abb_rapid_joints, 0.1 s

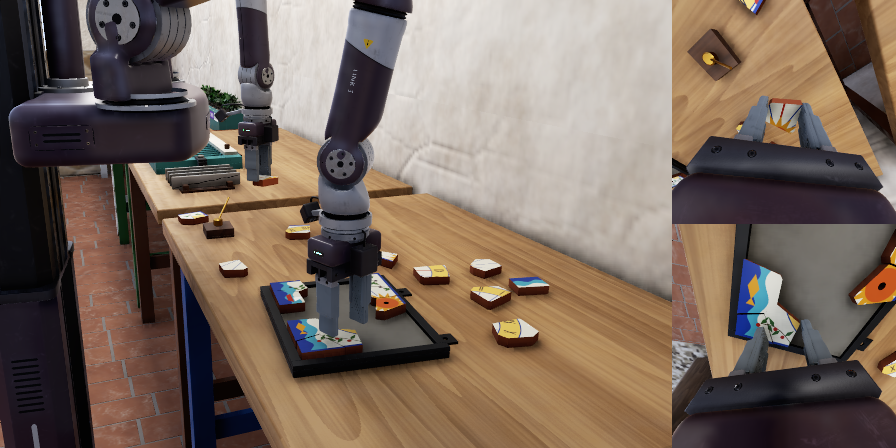R joints 29 59 10 123 -1 -12 33, 304 -320 53, 0 0 -100, 87 49 0, 48. L joints 37 25 47 105 1 3 -77, 287 356 114, 0 0 -100, 63 78 0, 44. Torso joints 871. Base. Camera 84 -1089 431, 25 92 -29, 97 -26 1
T_ROB_R: MoveAbsJ [28.6,59.4,9.8,122.8,-1.2,-12.0,33.3], vmax, fine, tool0;
T_ROB_R: g_MoveTo 47.7;
T_ROB_L: MoveAbsJ [36.6,24.9,46.6,104.9,1.4,3.5,-76.9], vmax, fine, tool0;
T_ROB_L: g_MoveTo 43.6;
Set_torso [871.1];
Set_base [0.0,0.0,0.0];

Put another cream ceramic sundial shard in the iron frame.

T_ROB_R: MoveAbsJ [28.6,59.4,9.8,122.8,-1.3,-12.1,33.4], vmax, fine, tool0;
T_ROB_L: MoveAbsJ [36.6,24.4,46.3,105.2,1.8,4.2,-77.4], vmax, fine, tool0;
T_ROB_L: g_MoveTo 31.1;
Set_base [0.1,0.2,0.0];
